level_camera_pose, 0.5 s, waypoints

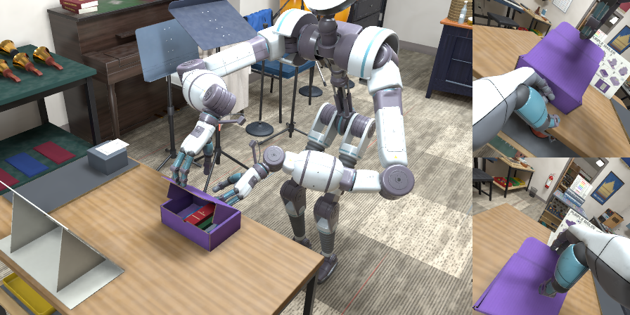R -113 816 1226, -7 99 -9, -64 -11 -76, 91, tips 21 3 153, 30 115 154, 6 114 154. L -50 997 1372, -87 48 10, 5 -12 99, 40, tips 21 -27 153, 30 -88 155, 6 -88 154. Base. Camera 1841, 1 52 85, 100 -2 0
R472704556493599491436489424091t500500500i500500500m500500500 L488749593413548510505488599040t500500500i500500500m500500500 B500500500

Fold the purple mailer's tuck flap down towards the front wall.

R467721551495600494435492425089i500496500 L488749590i500499500m500499500
